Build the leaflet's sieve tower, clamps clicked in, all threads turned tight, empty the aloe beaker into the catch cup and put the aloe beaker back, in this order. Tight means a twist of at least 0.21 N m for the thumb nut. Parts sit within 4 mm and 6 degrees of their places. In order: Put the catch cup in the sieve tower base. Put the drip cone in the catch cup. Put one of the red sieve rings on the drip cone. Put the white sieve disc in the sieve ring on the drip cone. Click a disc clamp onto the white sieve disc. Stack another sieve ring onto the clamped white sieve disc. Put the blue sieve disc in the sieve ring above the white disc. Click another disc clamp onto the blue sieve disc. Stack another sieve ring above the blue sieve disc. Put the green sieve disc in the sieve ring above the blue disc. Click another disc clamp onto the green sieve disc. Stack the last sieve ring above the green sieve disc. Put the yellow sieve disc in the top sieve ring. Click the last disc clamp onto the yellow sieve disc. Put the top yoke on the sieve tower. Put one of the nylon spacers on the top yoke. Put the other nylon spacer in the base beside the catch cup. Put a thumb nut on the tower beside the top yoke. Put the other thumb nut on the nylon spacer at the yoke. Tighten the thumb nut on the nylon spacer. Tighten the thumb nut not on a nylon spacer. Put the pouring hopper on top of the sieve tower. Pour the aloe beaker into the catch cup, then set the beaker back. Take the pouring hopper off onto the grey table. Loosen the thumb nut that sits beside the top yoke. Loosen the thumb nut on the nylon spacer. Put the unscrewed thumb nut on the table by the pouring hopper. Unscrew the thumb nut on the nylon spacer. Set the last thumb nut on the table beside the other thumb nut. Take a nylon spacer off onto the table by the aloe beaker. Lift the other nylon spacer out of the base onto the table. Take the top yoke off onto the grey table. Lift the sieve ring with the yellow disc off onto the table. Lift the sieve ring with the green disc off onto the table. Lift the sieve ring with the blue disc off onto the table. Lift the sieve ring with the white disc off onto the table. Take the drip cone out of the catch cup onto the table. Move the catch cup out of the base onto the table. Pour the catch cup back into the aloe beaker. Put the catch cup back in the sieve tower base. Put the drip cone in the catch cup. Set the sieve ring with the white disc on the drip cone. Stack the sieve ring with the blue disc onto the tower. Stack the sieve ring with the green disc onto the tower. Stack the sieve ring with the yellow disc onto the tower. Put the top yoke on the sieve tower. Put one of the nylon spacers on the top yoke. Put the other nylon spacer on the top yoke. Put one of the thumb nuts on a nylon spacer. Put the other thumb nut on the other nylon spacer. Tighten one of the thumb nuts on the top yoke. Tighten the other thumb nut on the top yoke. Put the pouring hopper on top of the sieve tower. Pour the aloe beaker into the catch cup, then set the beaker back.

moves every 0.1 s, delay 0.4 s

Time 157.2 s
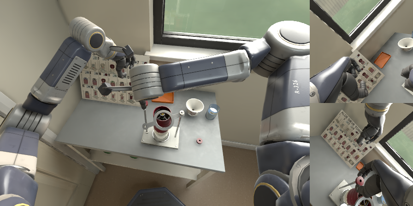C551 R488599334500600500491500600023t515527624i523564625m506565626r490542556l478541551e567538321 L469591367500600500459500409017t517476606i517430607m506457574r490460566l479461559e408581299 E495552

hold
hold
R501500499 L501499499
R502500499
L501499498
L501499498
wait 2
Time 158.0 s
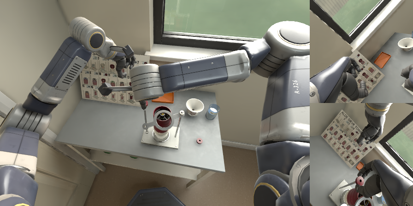C551 R488599334500600500491500600023t515527624i523564625m506565626r490542556l478541551e567538321 L469591367500600500459500409017t517476606i517430607m506457574r490460566l479461559e409581299 E495552

R499502500
R498505501
R499508500m500493497r500501500
R500510499
R500508498
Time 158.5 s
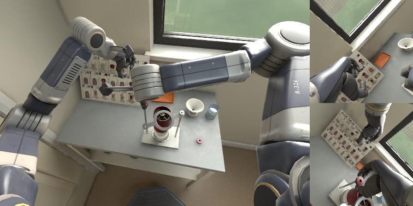C551 R488599334500600500491500600023t515527624i523564625m506565626r490542556l478541551e567538321 L469591367500600500459500409017t517476606i517430607m506457574r490460566l479461559e409581299 E495552

R500505498
R500503499
hold
hold
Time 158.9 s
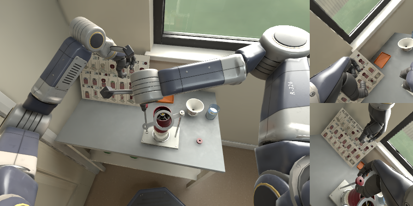C551 R488603334500600500491500600023t515527624i523564625m506565625r490543556l478541551e567540321 L469591367500600500459500409017t517476606i517430607m506457574r490460566l479461559e409581299 E495552

hold
Lt501502504i499497506m500500504
Lt501511513i500485515m499496522
Lt500525518i503473517m498473543
Lt499532512i506471510m500448545
Li506480502m501444528
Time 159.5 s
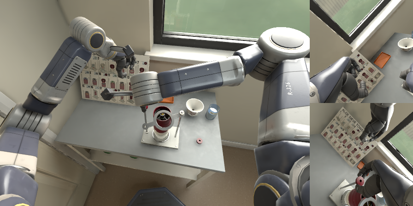C551 R487604334500600500491500600023t515527624i523564625m506565625r490543556l478541551e566541322 L469591367500600500459500409017t517476606i517430607m506457574r490460566l479461559e409581299 E495552

Lt498513500i504491499m502463508
Lt498506499i502497499m501482500
hold
hold
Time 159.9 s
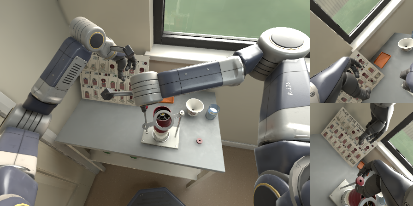C551 R487604334500600500491500600023t515527624i523564625m506565625r490543556l478541551e566541322 L469591367500600500459500409064t517498624i519403625m504434617r490460566l479461559e409581299 E495552

R500499498t501509498i500496499m500495498
R500498498t500503500i500499500m500498500
Rt500499500i500501500m500501500
R500497499t500498500i500502500m500502500
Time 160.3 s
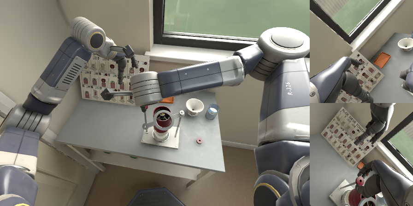C551 R487604334500600500491500600023t515527624i523564625m506565625r490543556l478541551e566541322 L469591367500600500459500409096t515512623i523396625m506395625r490460566l479461559e409581299 E495552

R500496499t500497500i500503500m500503500
R501493499t500496500i500504500m500504500
R502485499t500492500i500510500m500508500r500500503l500500503e502490497
R504478500r500499504l500499503
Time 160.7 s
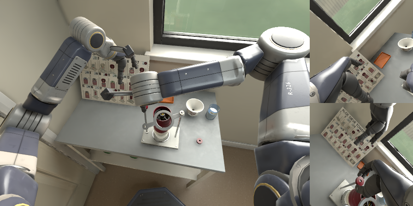C551 R487604334500600500491500600025t515526625i524565625m506567626r490543556l478541551e566541321 L469591367500600500459500409096t515512623i523398625m506394625r490460566l479461559e409581299 E495552

R515480504500498500500r500498507l501498506
R529487508500497500500t501499500
R542495511500495500500r500500504l500500503e550501480
R550502513500494500500r500500502l500500502e558506473
